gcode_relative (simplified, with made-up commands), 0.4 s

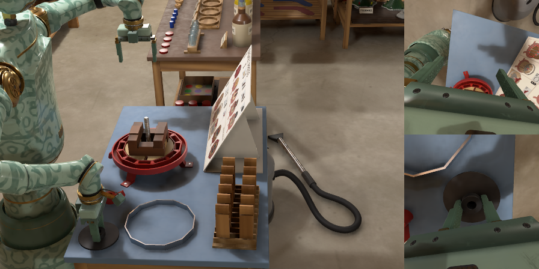R 307 -393 818, 1 0 -100, -12 -99 0, 40. L 406 243 1056, 0 0 -100, 99 -11 0, 110. Base. Camera 602 -1648 1915, 1 85 -53, 100 -4 -4

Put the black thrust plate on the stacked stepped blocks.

T1 G91 G1 X5.8 Y16.1 Z35.1 A0.5 B0.0 C0.0 S29.3
